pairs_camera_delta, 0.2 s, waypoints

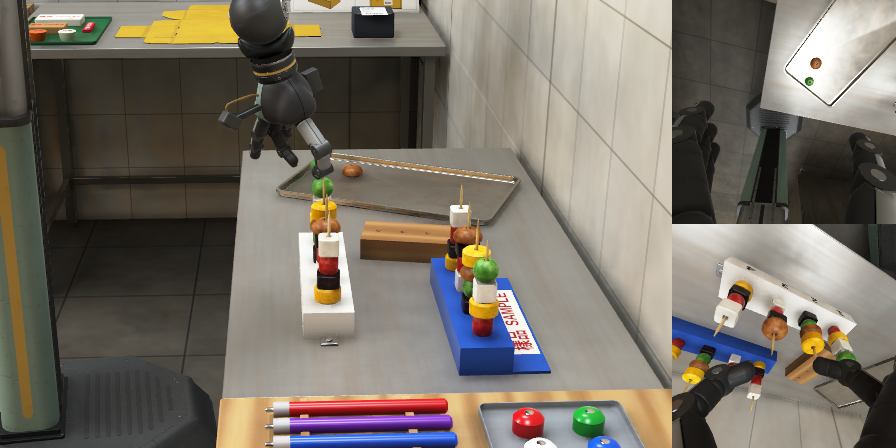R -42 -76 1567, 25 84 48, -54 -28 79, 51, tips 0 -35 131, 23 102 129, 0 34 133, -23 101 131. L -42 -503 2107, -1 93 37, 19 37 -91, 126, tips 0 76 145, 23 -74 147, 0 -74 147, -23 -74 147. Base. Camera 717, 0 -93 -37

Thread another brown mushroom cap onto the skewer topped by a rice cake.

R: position x=-11 y=-11 z=-3 rotation rx=+1.5 ry=+8.3 rz=-0.7 grip=-1 thumb thumb_x=+0 thumb_y=+0 thumb_z=+0 index index_x=+0 index_y=+0 index_z=+0 middle middle_x=+0 middle_y=+0 middle_z=+0 ring ring_x=+0 ring_y=+2 ring_z=-2 | L: position x=+0 y=+0 z=+0 | base forward=+0 left=+0 turn_left=+0.0
